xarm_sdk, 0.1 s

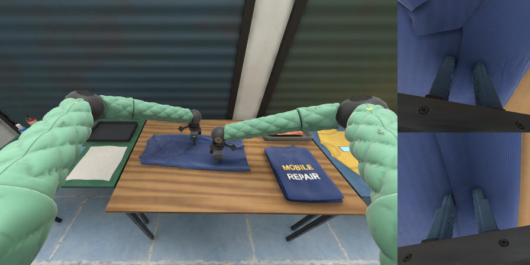R 679 -106 817, -1 0 -100, -100 2 1, 25. L 834 30 817, 0 0 -100, 100 0 0, 27. Base. Head 0 41. Camera 151 -1 1515, 75 0 -67, 0 -100 0
right.set_servo_cartesian([679.5, -105.9, 817.2, 179.5, 0.1, -91.2])
right.set_gripper_position(195)
left.set_servo_cartesian([833.6, 29.9, 817.3, 180.0, -0.1, 90.0])
left.set_gripper_position(206)
base.move(0.0, 0.0, 0.0)
head.move(0.1, 41.2)

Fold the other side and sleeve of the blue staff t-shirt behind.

right.set_servo_cartesian([679.5, -105.9, 816.7, 179.5, 0.2, -91.1])
left.set_servo_cartesian([834.0, 29.2, 815.4, 180.0, -0.1, 90.0])
left.set_gripper_position(205)
head.move(0.1, 41.1)
